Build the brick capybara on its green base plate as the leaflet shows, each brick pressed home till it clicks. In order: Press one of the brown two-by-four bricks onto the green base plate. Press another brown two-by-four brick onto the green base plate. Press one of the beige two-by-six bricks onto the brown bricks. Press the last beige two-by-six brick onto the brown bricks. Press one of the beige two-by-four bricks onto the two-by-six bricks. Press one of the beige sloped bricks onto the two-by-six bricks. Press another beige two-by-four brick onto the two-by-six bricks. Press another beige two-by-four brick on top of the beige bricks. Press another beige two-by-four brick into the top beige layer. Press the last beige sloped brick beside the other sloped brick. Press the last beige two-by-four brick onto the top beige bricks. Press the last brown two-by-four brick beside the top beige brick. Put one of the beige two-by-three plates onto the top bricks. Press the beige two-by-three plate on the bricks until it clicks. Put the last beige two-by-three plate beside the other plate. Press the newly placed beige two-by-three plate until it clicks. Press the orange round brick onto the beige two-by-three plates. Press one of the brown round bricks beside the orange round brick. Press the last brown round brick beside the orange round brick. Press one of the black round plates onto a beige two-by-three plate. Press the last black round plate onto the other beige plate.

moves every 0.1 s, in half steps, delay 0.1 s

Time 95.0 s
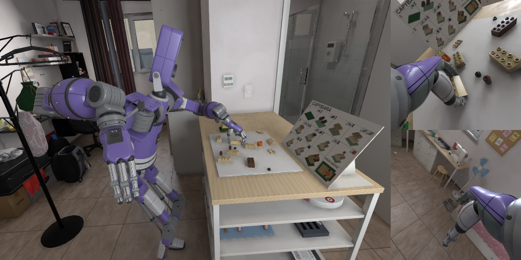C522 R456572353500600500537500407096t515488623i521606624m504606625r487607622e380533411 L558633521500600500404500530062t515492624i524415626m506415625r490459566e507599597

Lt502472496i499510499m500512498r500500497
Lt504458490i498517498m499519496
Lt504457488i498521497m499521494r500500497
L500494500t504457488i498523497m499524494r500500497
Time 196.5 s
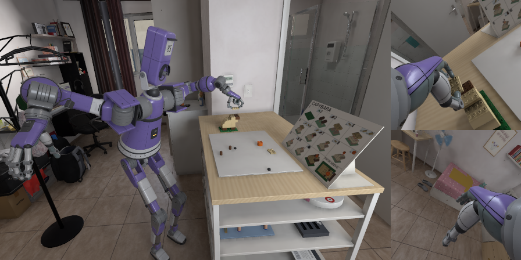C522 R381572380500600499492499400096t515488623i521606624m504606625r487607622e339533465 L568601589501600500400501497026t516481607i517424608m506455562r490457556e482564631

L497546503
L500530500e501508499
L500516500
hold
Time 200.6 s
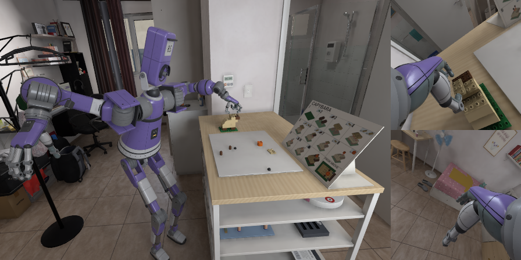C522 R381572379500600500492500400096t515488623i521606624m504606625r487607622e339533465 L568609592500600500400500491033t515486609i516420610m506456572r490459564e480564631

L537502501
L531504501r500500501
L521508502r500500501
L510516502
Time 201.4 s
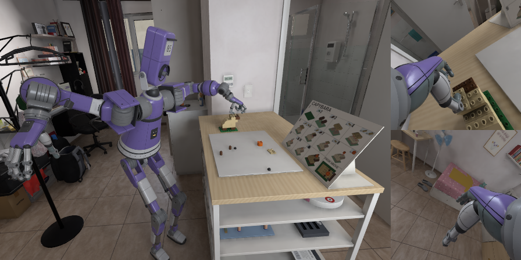C522 R380573379500600500492500400096t515488623i521606624m504606625r487607622e339533465 L576612592500600500400500491032t514485607i516420610m506456574r490460566e487564629

L501530501
L503518503t502504503
L501504501
L503490500t503504504
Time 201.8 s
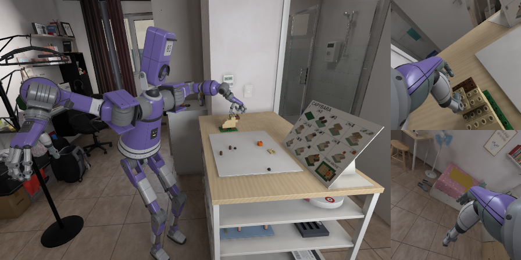C522 R380573379500600500492500400096t515488623i521606624m504606625r487607622e339533465 L576612592498600499400498492032t514485607i516420610m506456574r490460566e487564629

L500478500e496506501
L497480500t501502501
Lt499499499
hold
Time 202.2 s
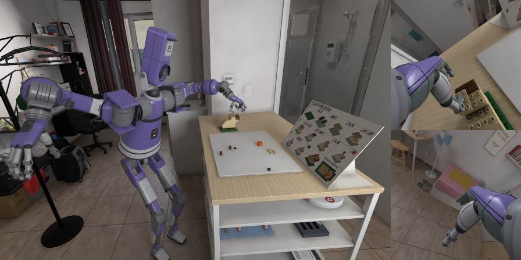C522 R381572379500600500492500400096t515488623i521606624m504606625r487607622e339533465 L576609592500600500400500491035t517488611i516420610m506456574r490460566e487565629

hold
Lt499499499
L500496500t499501502i499499503
L500478500
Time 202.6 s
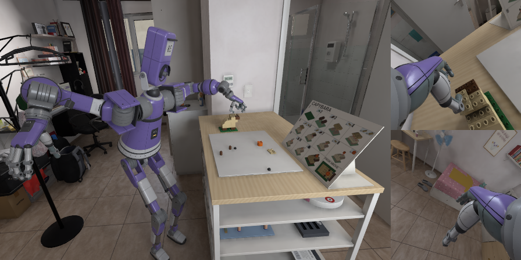C522 R381572379500600500492500400096t515488623i521606624m504606625r487607622e339533465 L576609592500600500400500491034t515487609i516419610m506456574r490460566e487565629

L502458496500502500500
L507442475500510500500
L513438450500522500500
L523464416500536500500
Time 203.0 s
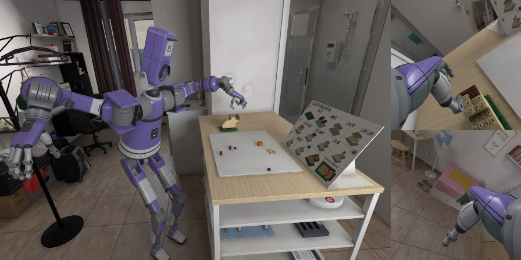C522 R381572380500600499492499400096t515488623i521606624m504606625r487607622e339533465 L577599588500600500400500497036t515488612i515418613m506456574r490460566e489564629

L530498388500548500500
L533518377500554500500
L532526372500556500500
L530532374500554500500
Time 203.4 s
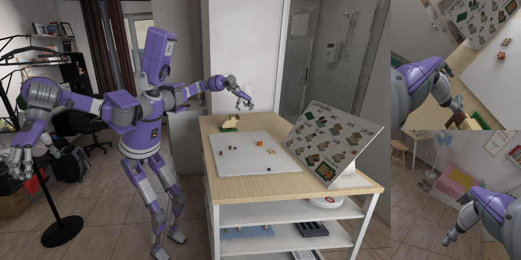C522 R381572379500600500492500400096t515488623i521606624m504606625r487607622e339533465 L583598565500600500405500532036t515488612i515418613m506456574r490460566e503563624

L532536375499554499500
L532540378499554499500
L532542381500552500500
L532544378500552500500e578506420
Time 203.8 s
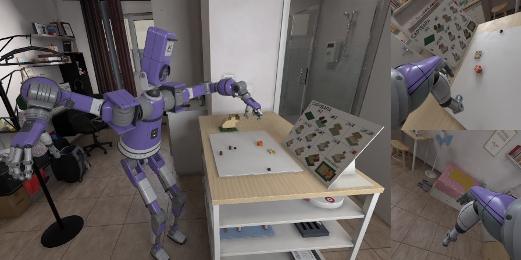C522 R381572380500600500492500400096t515488623i521606624m504606625r487607622e339533465 L589606538500600501426499567036t515488612i515418613m506456574r490460566e520563612

L533544380499552499500
L533542377499552499500
L530544382500550500500
L528540389499548499500
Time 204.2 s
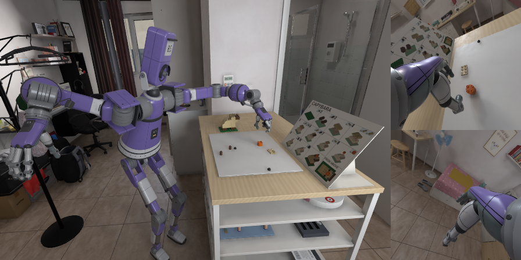C522 R381572379500600500492499400096t515488623i521606624m504606625r487607622e339533465 L596615511499600501457499590036t515488612i515418613m506456574r490460566e537566591

L526538402499544499500
L521538423499534499500
L515536445499524499500
L508534468499514499500
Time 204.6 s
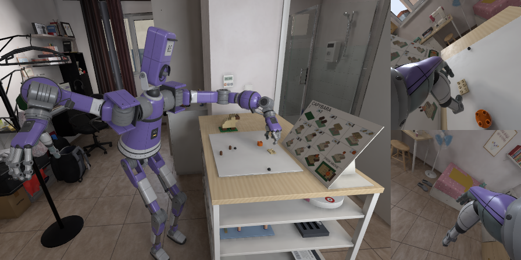C522 R381572379500600500492500400096t515488623i521606624m504606625r487607622e339533465 L601623492499600500485500599036t515488612i515418613m506456574r490460566e545571567

L503528486
L501516499
L500504500501500499500
L500500500
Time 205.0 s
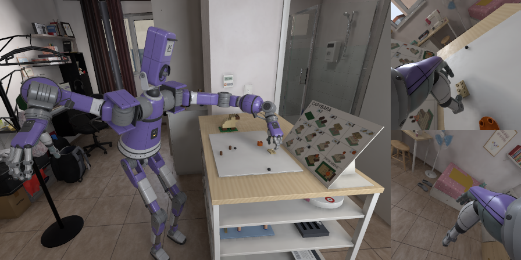C522 R381572380500600500492500400096t515488623i521606624m504606625r487607622e339533465 L602628489500600500489500599036t515488612i515418613m506456574r490460566e546575560

hold
L500504500
L500518500
L499534501
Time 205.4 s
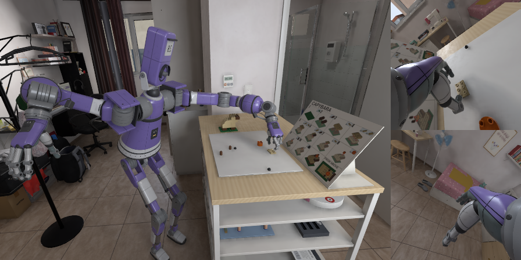C522 R381572379500600500492500400096t515488623i521606624m504606625r487607622e339533465 L601629489500600500490500599036t515488612i515418613m506456574r490460566e546574559

L499536501
L499528501
L500516500
hold
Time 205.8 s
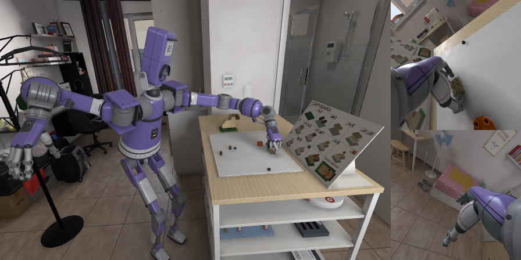C522 R381572379500600500492500400096t515488623i521606624m504606625r487607622e339533465 L601636489500600501490500599036t515488612i515418613m506456574r490460566e545578559

hold
L500502500
L501504501
hold
hold
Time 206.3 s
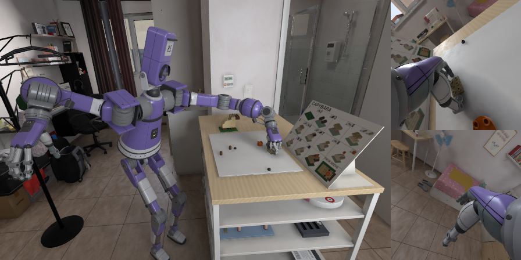C522 R381572379500600500492500400096t515488623i521606624m504606625r487607622e339533465 L601636489500600500490500599035t515488612i515419613m506456574r490460566e545578559

L500504500
hold
hold
Lt501495495i501505495
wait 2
Lt501496498i501503499
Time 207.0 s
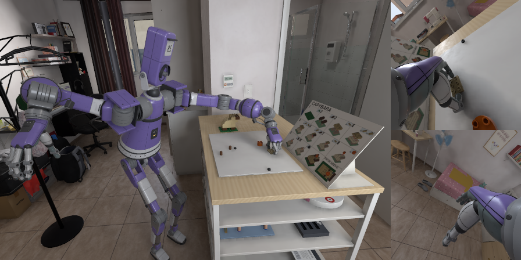C522 R381572379500600500492500400096t515488623i521606624m504606625r487607622e339533465 L601637489500600500489500599029t516484608i516423609m506456574r490460566e545579558

Lt501495499i501505500
Lt501495500
Lt500498500i500502499
Lt500494499i501506498m500500498r500500498
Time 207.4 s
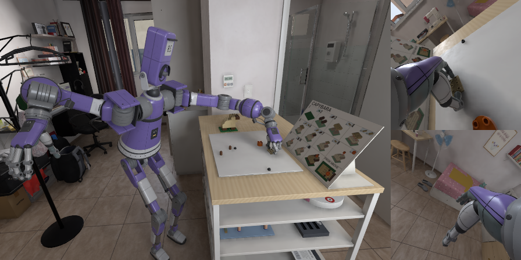C522 R381572379500600500492500400096t515488623i521606624m504606625r487607622e339533465 L601637489500600500489500599026t516482607i517425608m506456574r490460566e545578558

Lt500489497i501510496m500500497r500500497
Lt501488497i502511496m500500497
Li502512496m500500497r500500497
Lm500500497r500500497
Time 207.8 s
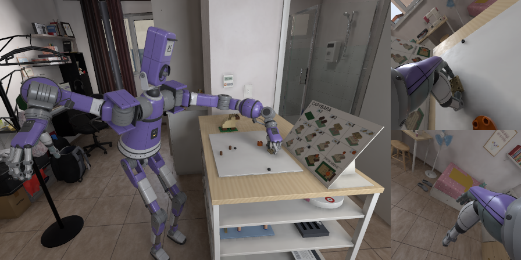C522 R381572379500600500492500400096t515488623i521606624m504606625r487607622e339533465 L601637489500600500490500599026t516482607i517425608m506456571r490460563e545578558

Lm500500497
Lm500500497r500500497
hold
L500490500m500500497r500499497
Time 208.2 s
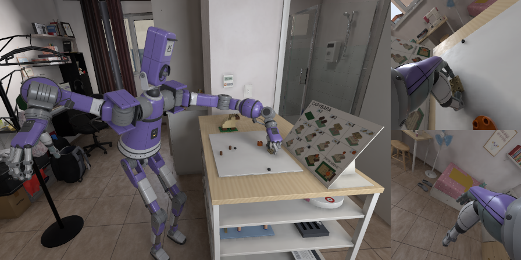C522 R381572379500600500492500400096t515488623i521606624m504606625r487607622e339533465 L601637489500600501490500599026t516482607i517425608m506456567r490460560e545578558

L500472500e501480507
L497448511500496500500e500470527
L489430529500488500500t500488496i501512496m500499498r500499498e496462558
L479432557500474500500e488460593
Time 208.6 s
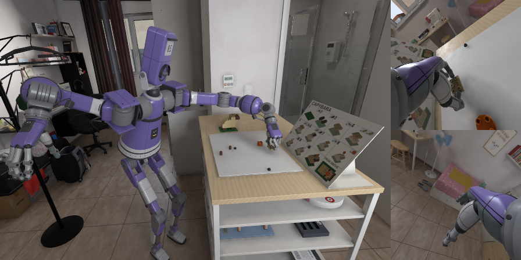C522 R381572379500600500492500400096t515488623i521606624m504606625r487607622e339533465 L601629491500600501487499599026t517482607i517425608m506456565r490459557e545575561

L468448589499458501500
L459460612499448501500
L456464614499448501500
L456462611499448501500
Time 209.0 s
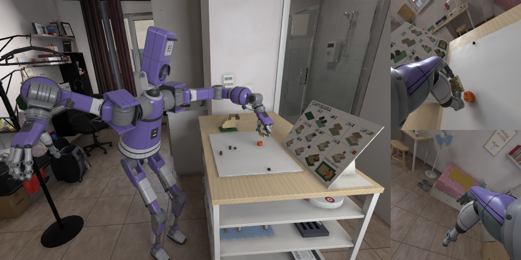C522 R381572380500600500492500400096t515488623i521606624m504606625r487607622e339533465 L594618511501600500456500590026t517481607i516425608m506455563r490458556e539567586

L456464611500448503500
L457464613501446501500
L457464616501446501500
L457466613501446501500
